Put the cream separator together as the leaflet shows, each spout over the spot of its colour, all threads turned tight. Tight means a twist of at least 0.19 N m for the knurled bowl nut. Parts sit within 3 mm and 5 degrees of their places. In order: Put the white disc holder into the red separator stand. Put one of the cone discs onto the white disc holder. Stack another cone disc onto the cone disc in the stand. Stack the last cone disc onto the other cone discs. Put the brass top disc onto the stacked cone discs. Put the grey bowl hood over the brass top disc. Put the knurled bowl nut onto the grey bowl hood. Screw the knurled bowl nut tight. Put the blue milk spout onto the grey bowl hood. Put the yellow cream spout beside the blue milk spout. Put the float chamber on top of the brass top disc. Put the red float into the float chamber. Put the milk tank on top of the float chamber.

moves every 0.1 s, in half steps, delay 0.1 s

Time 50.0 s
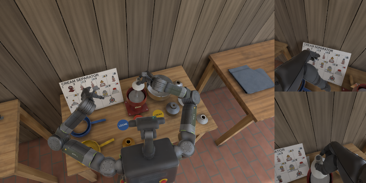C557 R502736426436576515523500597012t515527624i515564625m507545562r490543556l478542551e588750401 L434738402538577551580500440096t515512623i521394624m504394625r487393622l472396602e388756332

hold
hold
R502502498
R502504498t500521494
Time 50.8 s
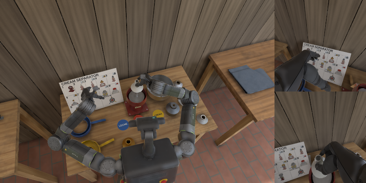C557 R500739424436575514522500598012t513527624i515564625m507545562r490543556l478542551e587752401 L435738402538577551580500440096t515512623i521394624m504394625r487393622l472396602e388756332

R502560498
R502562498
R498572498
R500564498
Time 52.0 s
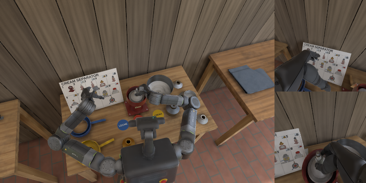C557 R500768424436576514522501598011t515529624i515564625m507545562r490543556l478542551e594770400 L434738402538577551580500440096t515512623i521394624m504394625r487393622l472396602e388756332

Rt500510497i502490497
R506494499t500501500i500499500
R508478497t500499500i500501500
R514462497t500499500i499501500
R532446499t500499500i500501500
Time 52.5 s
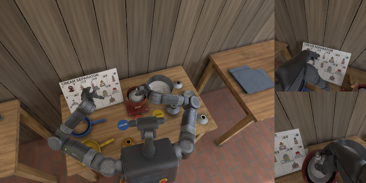C557 R501764423436576514522501598015t515526625i515567626m507545562r490543556l478542551e594768400 L435738402538577551580500440096t515512623i521394624m504394625r487393622l472396602e388756332

R554448503500502500500t500498500i500502500
R579472511500504498500t500492500i500508500m500499504r500498504l500499503e564488476
R597502519500504498500t500488500i500513500m500498507r500499503e588508460
R602520525500504500500t500484500i500516500m500499508r500498507l501498506e595522450
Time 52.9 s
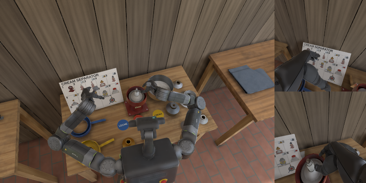C557 R513758425437576515524500597022t515522625i515572626m507544564r490542558l478541552e601765398 L435738402538577551580500440096t515512623i521394624m504394625r487393622l472396602e388756332

R600528531500506500500t500489500m500499507r500500504e591526444
R597532539500508500500i500506499m499500505r500500504l500500503
R595530543500508500500r500500502l500500502
R592534546500508500500r500500502l500500502
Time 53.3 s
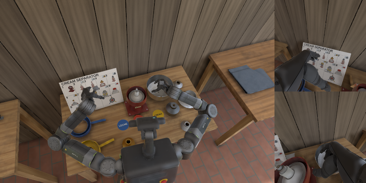C557 R536764434438576518529501596041t515509625i515585625m506543573r490541564l478540558e624770383 L435738402538577551580500440096t515512623i521394624m504394625r487393622l472396602e388756332

R590534550500508500500m500500501
R586534554502508498500r500499501
R585536558502508498500r500499501
R583538560500508500500
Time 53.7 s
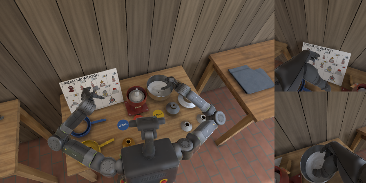C557 R552771444439577521533500594041t515508625i515586625m506543574r490541565l478539559e632772375 L435738402538577551580500440096t515512623i521394624m504394625r487393622l472396602e388756332

R581538557500508500500
R581538559500510500500e520496474
R581538559502510500500
R579540559502508498500
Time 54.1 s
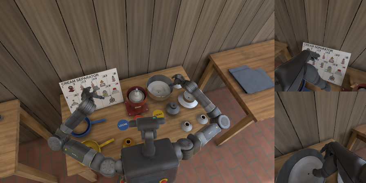C557 R569778457441577524539501592041t515508625i515586625m506543574r490541566l478539559e637773368 L435738402538577551580500440096t515512623i521394624m504394625r487393622l472396602e388756332

R577544559500508498500
R575548561500508500500
R569552558500506500500
R559554554502506500500
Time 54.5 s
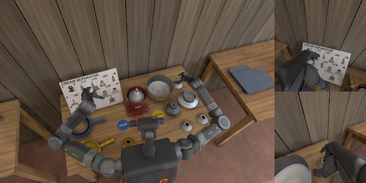C557 R585788470442577527543500590041t515508625i515586625m506543574r490541566l478539559e638774367 L435738402538577551580500440096t515512623i521394624m504394625r487393622l472396602e388756332

R548554546
R531550531500504498500
R517542516
R506522505
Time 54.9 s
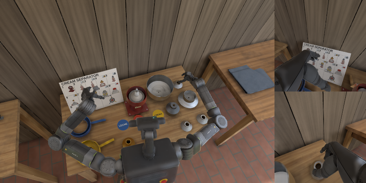C557 R594800479443577529545500589041t515508625i515586625m506543574r490541566l478539559e635779369 L435738402538577551580500440096t515512623i521394624m504394625r487393622l472396602e388756332

R502508500
hold
hold
hold
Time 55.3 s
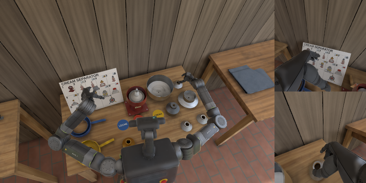C557 R595801479443577529546500589041t515508625i515586625m506543574r490541566l478539559e635779369 L435738402538577551580500440096t515512623i521394624m504394625r487393622l472396602e388756332

hold
R496514500t500501499i500496500
R492530501502500502500t500503499i500494500
R488548501t500504500
R488554501t500505500i500495500
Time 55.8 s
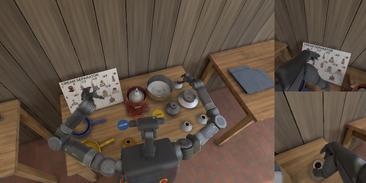C557 R594805480443577530546500589037t515510624i515581625m506543574r490541566l478539559e635780369 L435738402538577551580500440096t515512623i521394624m504394625r487393622l472396602e388756332

R492550499t500504500i500495500
R496538500t500504500i500495500e500504496
R500520498t500504500i500496500e502498496
Rt500504500i500495500
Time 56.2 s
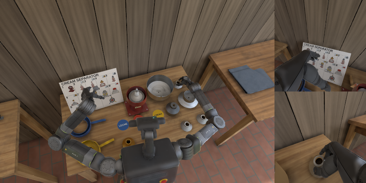C557 R592814480443576530546500589028t515516624i515575625m506543574r490541566l478539559e634783369 L435738402538577551580500440096t515512623i521394624m504394625r487393622l472396602e388756332

Rt500504500
Rt500504500i500496500
Rt500504500i500496500
Rt500502500i500498500
Rt500507499i501492499m500500498r500500499l501500499
Rt501513498i502486497m500500497r500500497l501500497
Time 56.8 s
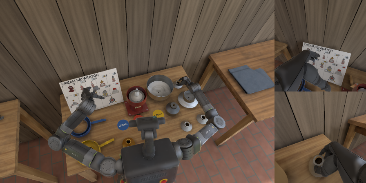C557 R592814480443576530546500589024t515519624i515572626m506543574r490541566l478539559e634783369 L435738402538577551580500440096t515512623i521394624m504394625r487393622l472396602e388756332

Rt501515497i502485496m500500497
Rt501517497i501484496m500500497r500500497
Rm500500497r500500497l501500498
R500498498m500500497l501501498 L500498496
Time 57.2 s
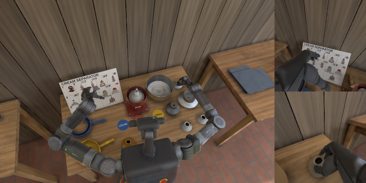C557 R592814480443576530546500589022t515520624i515570625m506543571r490540562l479539556e634783369 L435738402538577551580500440096t515512623i521394624m504394625r487393622l472396602e388756332

R500488498m500500497r500500497l500500498e496498500 L500488496e504494502
R500474498502500500500i503484496m500500497l500500498e492492497 L501476494502500500500e508486503
R500462498m500500497r500501497l500500498e488482495 L501466492e508476499
R500458496e486474497 L501460494e510468495
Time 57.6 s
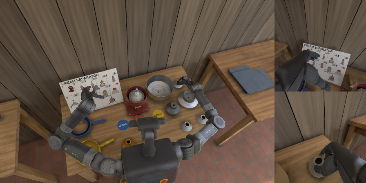C557 R592811480443576530546499589022t515520624i514570625m506543567r490540559l479540554e634782368 L435735402538577552580500440096t515512623i521394624m504394625r487393622l472396602e388754333

R498452498m500501498l500501498e484466497 L500454496e510460495
R500446498e484464497 L500448498e512456497
R500446498m500501498r499501499l500501499e486464497 L500448498e512456497
R500456498e486464497 L500456498e511460493
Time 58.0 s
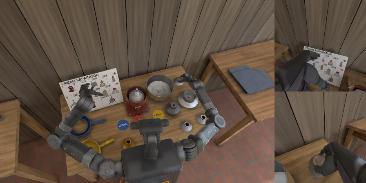C557 R592801480443576530546499589022t515520624i515570625m506544564r490541557l478541552e631775368 L435725401538576552580501440096t515512623i521394624m504394625r487393622l472396602e391746332

R500458498e486462497 L500458498e509462491
R498456500m500501500r500501499l500501500e486460497 L500458498e509460491
R500460498e486462497 L500458498e507462491
R500462498e488462497 L498460498e507462491
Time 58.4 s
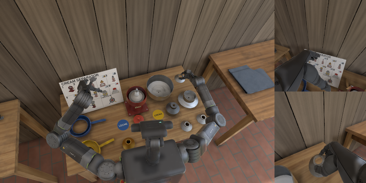C557 R592791480443576530546499589022t515520624i515570625m506545563r490542556l478541551e628767367 L435716401538576552580501440096t515512623i521394624m504394625r487393622l472396602e393738330

R500460498e488462497 L498460498e507462493
R498460500e488462497 L500464498e507464493
R498462500e488464497 L500464500e507464493
R500462500e488464497 L500464500e506464495
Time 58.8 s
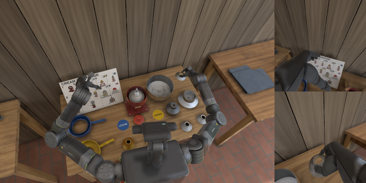C557 R592783480443576530546499589023t515520624i515570625m506545563r490543556l478542551e625759367 L435707401538577552580501440096t515512623i521394624m504394625r487393622l472396602e395730329

R502462498e488464497 L500462498e508466497
R500460498e488462497 L500460498e508464497
R498460498e488460497 L498460500e506462495
R500460498e488458499 L498460500e506460495
